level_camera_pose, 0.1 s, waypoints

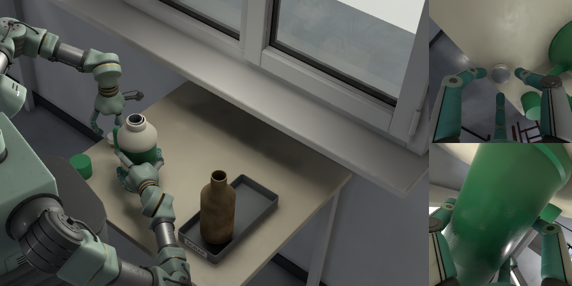R -206 1413 1412, -39 18 91, -92 1 -39, 102, tips 0 -83 143, 30 37 148, -31 34 146. L -278 1440 1567, 0 100 0, 70 0 -72, 57, tips 0 37 147, 31 -18 147, -32 -18 147. Base. Camera 1509, 2 69 72, 100 -3 0
R448853603461518591408501461102t500500500i500500500m500500500 L431860642500600500570500428057t500500500i500500500m500500500 B500500500

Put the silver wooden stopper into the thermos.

R448854603461518590408500460087t497554504i499455494m521454485 L431863642500600500570500428057t500500499i499501500m501500500
